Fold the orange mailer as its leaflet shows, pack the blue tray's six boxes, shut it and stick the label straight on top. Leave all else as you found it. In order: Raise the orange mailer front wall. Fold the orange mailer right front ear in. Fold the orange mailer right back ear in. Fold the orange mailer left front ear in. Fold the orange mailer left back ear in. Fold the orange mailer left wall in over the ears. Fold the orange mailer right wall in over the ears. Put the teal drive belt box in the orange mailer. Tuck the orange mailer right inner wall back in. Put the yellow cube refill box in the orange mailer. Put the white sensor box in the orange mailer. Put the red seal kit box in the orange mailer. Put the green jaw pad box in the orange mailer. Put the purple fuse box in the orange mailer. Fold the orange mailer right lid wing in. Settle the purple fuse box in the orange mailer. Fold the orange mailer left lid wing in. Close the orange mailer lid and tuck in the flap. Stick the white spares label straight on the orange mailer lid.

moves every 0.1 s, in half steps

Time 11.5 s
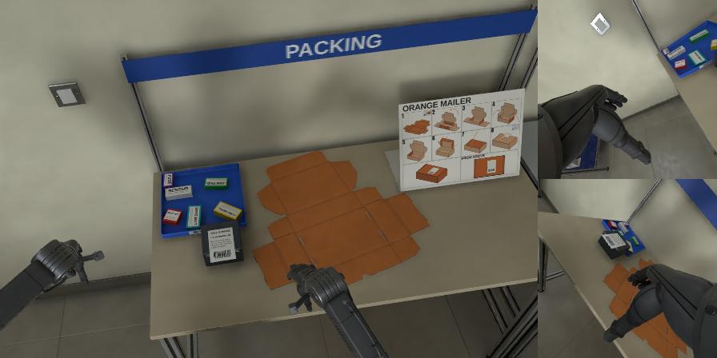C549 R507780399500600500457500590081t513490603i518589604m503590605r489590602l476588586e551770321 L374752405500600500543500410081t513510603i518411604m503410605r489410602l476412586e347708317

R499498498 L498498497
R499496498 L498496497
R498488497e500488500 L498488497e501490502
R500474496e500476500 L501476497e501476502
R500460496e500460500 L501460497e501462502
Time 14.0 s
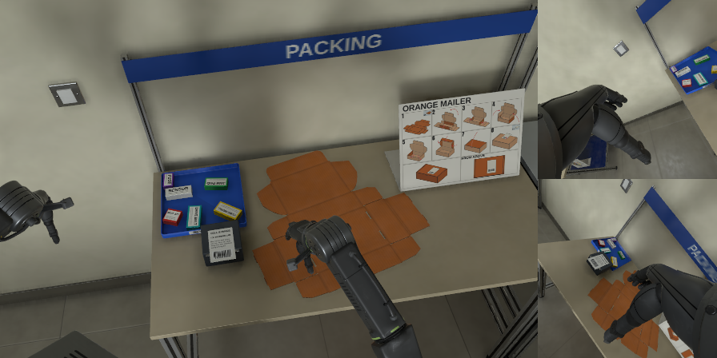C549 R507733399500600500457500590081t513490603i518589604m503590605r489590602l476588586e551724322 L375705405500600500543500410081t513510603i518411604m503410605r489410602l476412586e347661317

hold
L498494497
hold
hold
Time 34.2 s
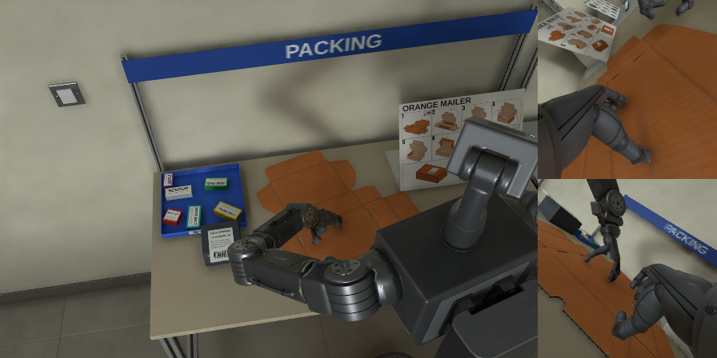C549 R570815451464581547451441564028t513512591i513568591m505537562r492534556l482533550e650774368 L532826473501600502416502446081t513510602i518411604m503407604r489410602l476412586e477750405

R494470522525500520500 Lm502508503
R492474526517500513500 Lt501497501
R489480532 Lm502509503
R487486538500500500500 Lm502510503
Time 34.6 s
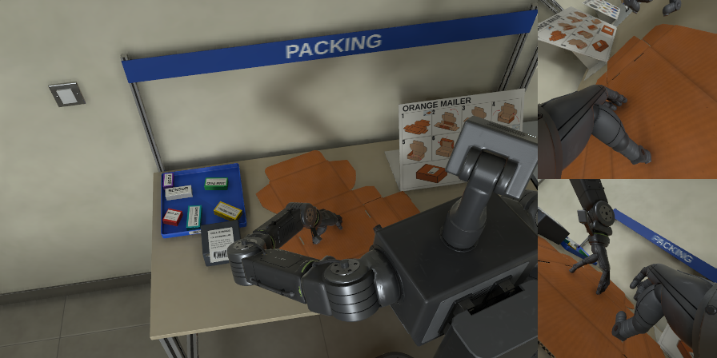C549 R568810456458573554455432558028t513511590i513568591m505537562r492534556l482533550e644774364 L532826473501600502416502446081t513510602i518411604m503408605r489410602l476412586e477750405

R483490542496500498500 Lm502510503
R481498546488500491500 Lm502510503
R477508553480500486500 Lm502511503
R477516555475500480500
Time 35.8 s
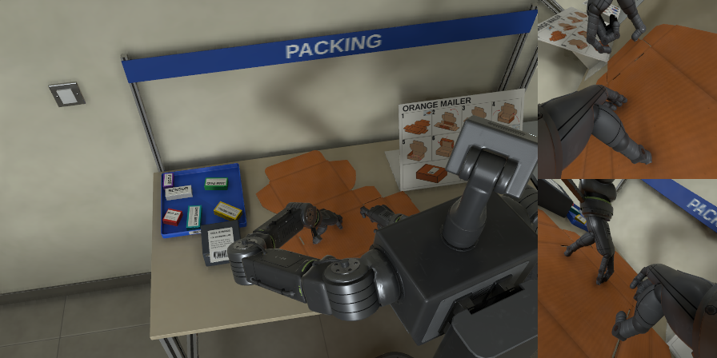C549 R564811470478593530444463574028t513511590i513568591m505537562r492534556l482533550e651784403 L532826473502600502416503446081t514511602i518411604m503409605r489410602l476412586e477750404

R569452444
R578470438
R579482440 Lt499495501m502515503
R555490459
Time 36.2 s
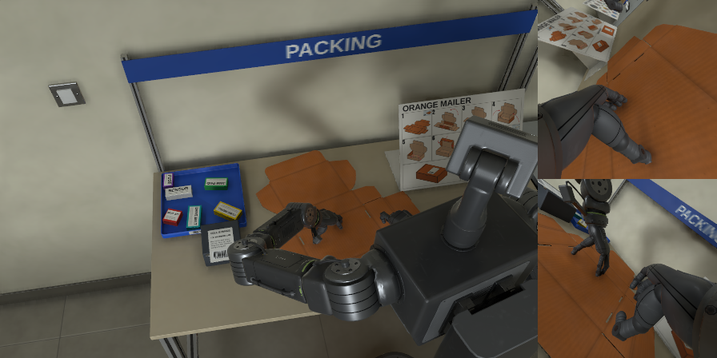C549 R578805460477593530444462574028t513511590i513568591m505537562r492534556l482533550e664777394 L532826473502600502416503446081t513511602i518411604m503409605r489410602l476412586e477750404

R527496479 Lt498495501
R506500494500500500500 Lm502515503
Lm502516503
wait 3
Lm502516503
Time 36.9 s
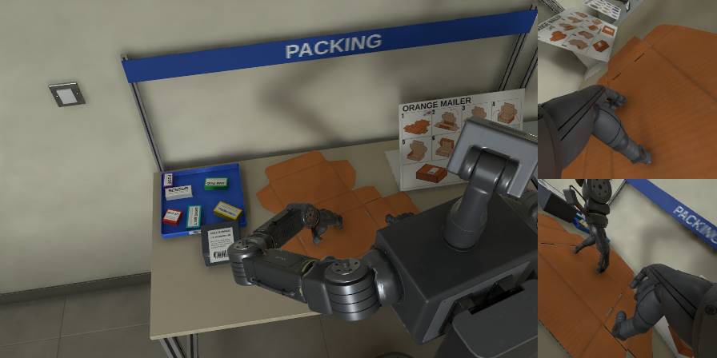C549 R580805458477593530444462574028t513511590i513568591m505537562r492534556l482533550e668775391 L532826473502600503416503446081t513511602i518411604m503409605r489410602l476412586e477750404

R499500498 Lm502517503
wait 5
Lm502517503
hold
Lm502518502
hold
hold
hold
hold
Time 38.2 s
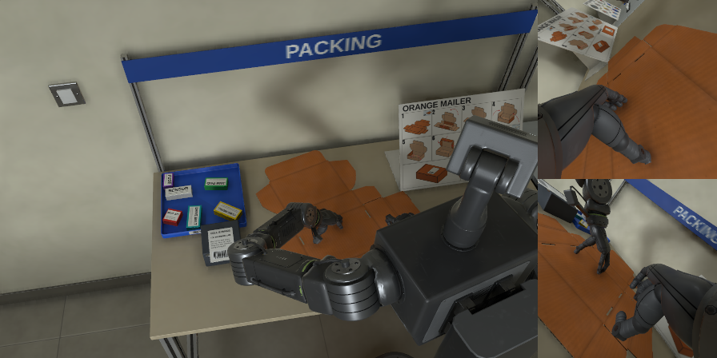C549 R580805458477593530444462574028t513511590i513568591m505537562r492534556l482533550e668775390 L532826473502600503416503446081t513510603i518411604m503410605r489410602l476412586e477750404

hold
hold
hold
Lm502518502
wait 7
R496506498499500498500
R486534480492498493500
R472568461482498485500
R463590445476498482500
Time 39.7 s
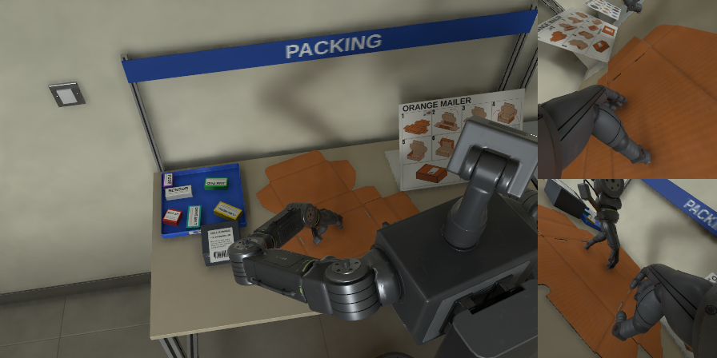C549 R577812453482595524441470575028t513511590i513568591m505537562r492534556l482533550e665776389 L533826473502600503416503446081t513510603i518411604m503410605r489410602l476412586e477750404

R462592443475498480500
R474564460482498485500
hold
R496508493 Lm503518502
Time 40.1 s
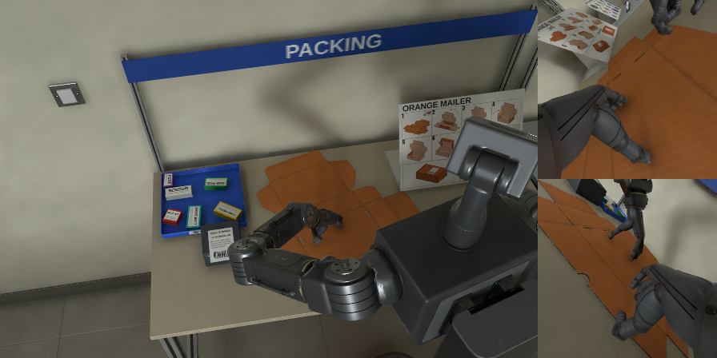C549 R573823446490598514439482577028t513511590i513568591m505537562r492534556l482533550e658779387 L532826473502600503416503446081t513510603i518411604m503410605r489410602l476412586e477750405

hold
hold
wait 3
R499522503493500495500
R499542503485500490500
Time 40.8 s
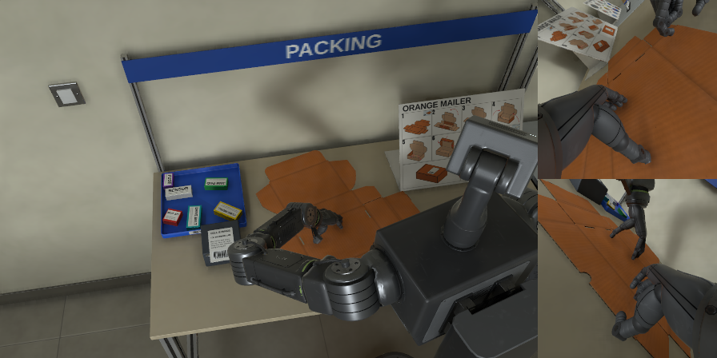C549 R573825446491599512439485577028t513511590i513568591m505537562r492534556l482533550e658779388 L532826473502600503416503445081t513510603i518411604m504410605r489410602l476412586e477750405

R498542504487500489500 Lm502518502
R497526506
R494510510
R494504513
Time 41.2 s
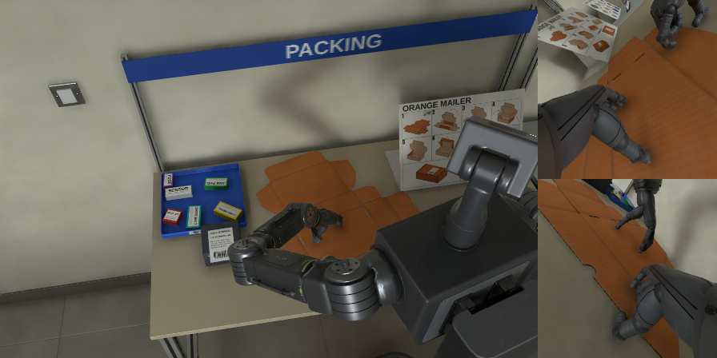C549 R573829447495600507438491578028t513511590i513568591m505537562r492534556l482533550e656781391 L532826473502600503416503445081t513510603i518411604m503410605r489410602l476412586e477750405

R492504514
R494504513
hold
hold
R497502506
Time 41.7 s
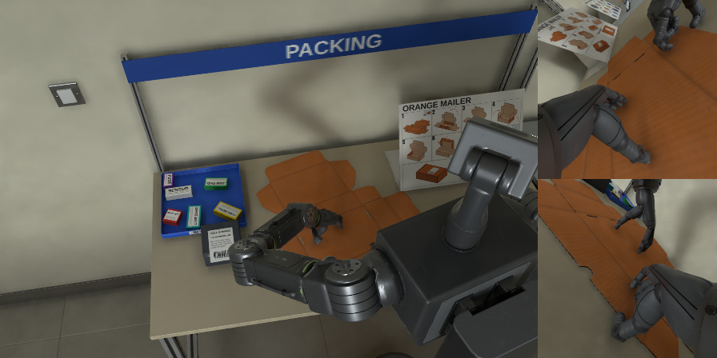C549 R572829448495600507438492578030t514509591i513568591m505537562r492534556l482533550e655782392 L533826473502600503416503445081t512510603i518411604m503410605r489410602l476412586e477750405

R497500506t499503500 Lm503519503
R497494506505500504500
R497488506510500508500t498504499
R499480505518500515500
R499472505523500519500t498505498e522484473
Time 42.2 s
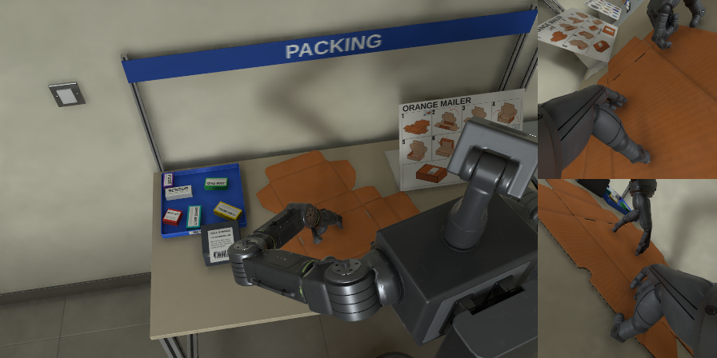C549 R572827449491599511439486578031t514508592i513568591m505537562r492534556l482533550e656781390 L532826473502600503416503445081t512510603i518411604m503410606r489410602l476412586e477750404

R497468506530500524500
R496466509534500526500t497506497 Lt500496501m503519502
R494462510536500530500 Lt500498500
R498462508536500530500t500499500 Lt501498500m502516501
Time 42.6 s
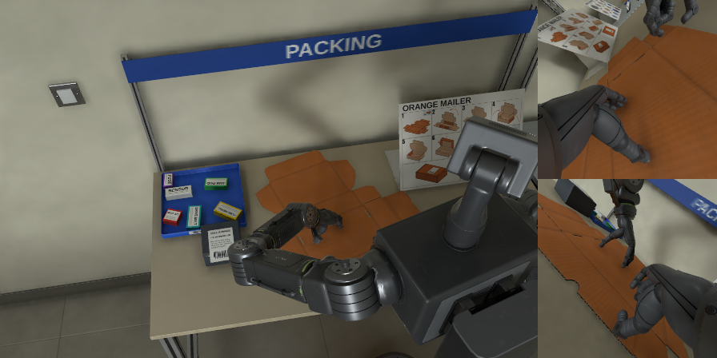C549 R571821451476593529443462573026t512514590i513568591m505537562r492534556l482533550e658777382 L532826473502600503416503446081t513509603i518411604m504413606r489410602l476412586e477750404

R498462508538500529500 Lt500497501
R496464509537500527500 Lt500497501m501515502
R494466513532500523500 Lm501514502
R492470518525500520500
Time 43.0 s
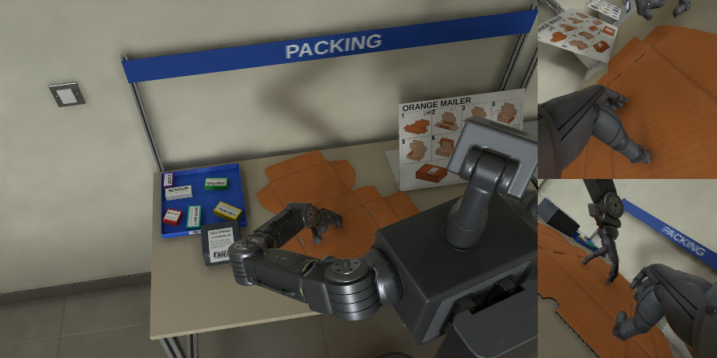C549 R570814453462579548451439562028t512512590i513568591m505537562r492534556l482533550e650774368 L533826473502600503416503446081t512510603i518411604m504413605r489410602l476412586e477750404

R492476526517500513500 Lm501513502
R489480532
R484484537501500502500 Lm501513502
R482490541496500498500 Lt501497500m501512502
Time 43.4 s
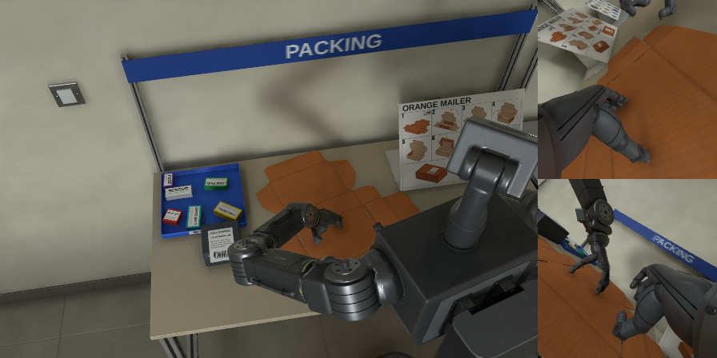C549 R568810458457573553454432557028t512512590i513568591m505537562r492534556l482533550e646776369 L532826473502600503416503446081t512509603i518411604m504412605r489410602l476412586e477750405

R478498545488500491500
R475506549481500483500
R476516554473500478500e542530651 Lm501512502
R476524554470500476500e524522653 Lt502498501
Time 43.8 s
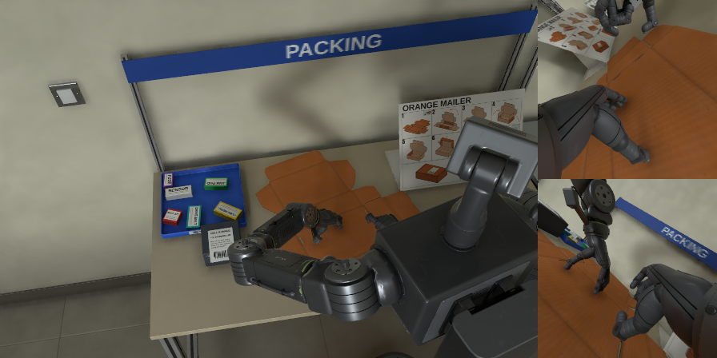C549 R564811466463581546450441564028t513512590i513568591m505537562r492534556l482533550e652782389 L532826473502600503416503446081t512509602i518411604m504411605r489410602l476412586e477750404

R477530553469500474500e505514639 Lm501512502
R480532544470498476500
R487522529478498483500 Lm500510503
R495506512
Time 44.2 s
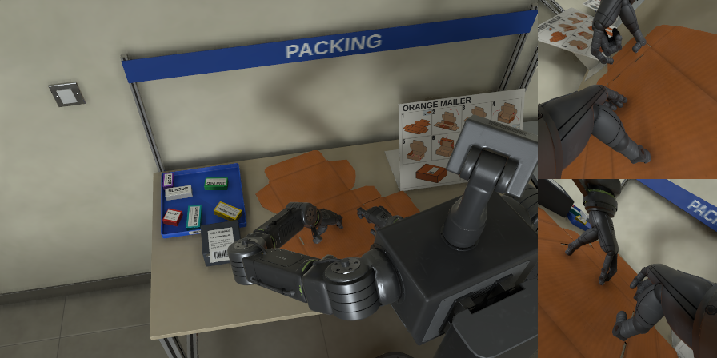C549 R561817474475592531443461572028t513512590i513568591m505537562r492534556l482533550e652784409 L532826473502600503416503446081t513509603i518411604m504412605r489410602l476412586e477750404

R515472489
R531444470 Lm500509503
R553440453
R569452444
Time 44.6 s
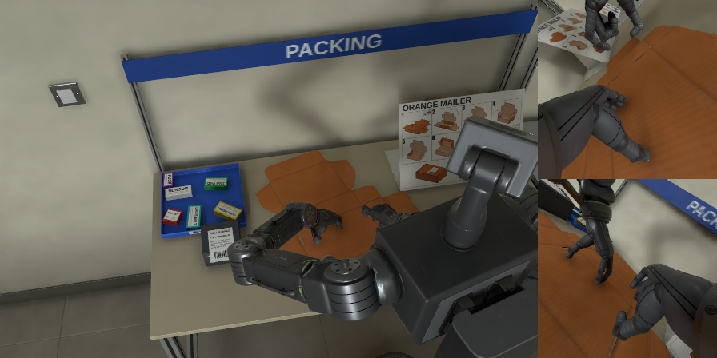C549 R566809470477593529442463572028t513512590i513568591m505537562r492534556l482533550e658782409 L532826473502600503416503446081t513509603i518411604m504412606r489410602l476412586e477750404

R580470439 Lm500509502
R580480442 Lm500508502
R555490459 Lt502498500
hold
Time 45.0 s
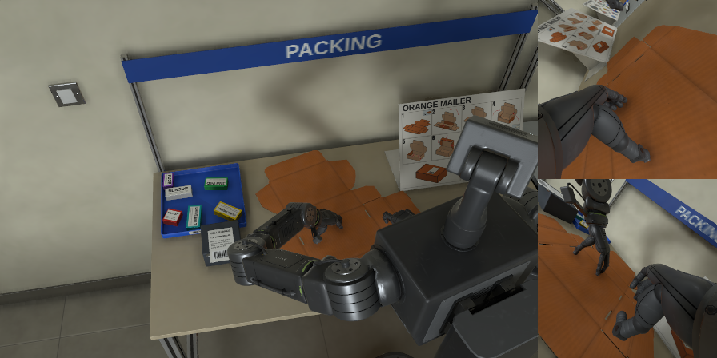C549 R579805460476593529442462572028t513512590i513568591m505537562r492534556l482533550e671774399 L532826473502600503416503446081t512509603i518411604m503412605r489410602l476412586e477750404

hold
Lt503498501m500507502
hold
R501500502 Lt503498501
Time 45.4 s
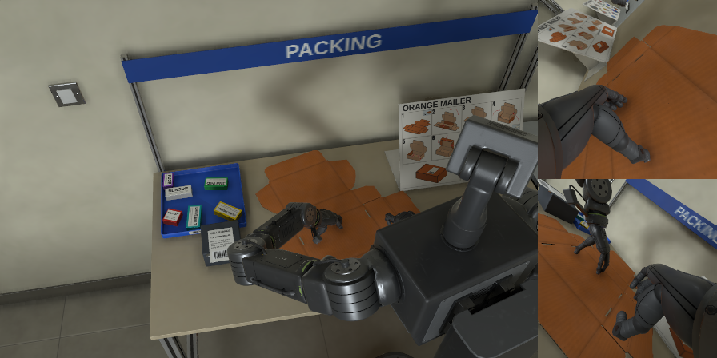C549 R580805459476593529442462572028t513512590i513568591m505537562r492534556l482533550e672773398 L532826473502600503416503446081t512509603i518411604m503411605r489410602l476412586e477750404

hold
hold
Lt504498500m500506502
hold
hold
Lm500506502
hold
Lm500506502
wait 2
Lt504499501
Lm500505503
Lt505499501
hold
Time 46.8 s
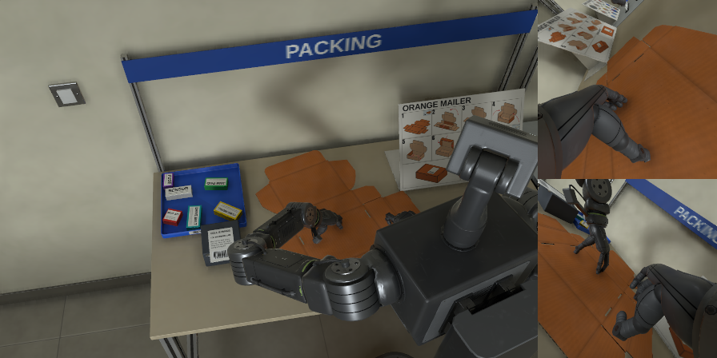C549 R580805459476593529442462572028t513512590i513568591m505537562r492534556l482533550e672773399 L532826473502600503416503446081t513508603i518411604m503411606r489410602l476412586e477750404

hold
hold
Lm500504502
hold
hold
Lt504499500m500504501
hold
Lt504498500m500503501
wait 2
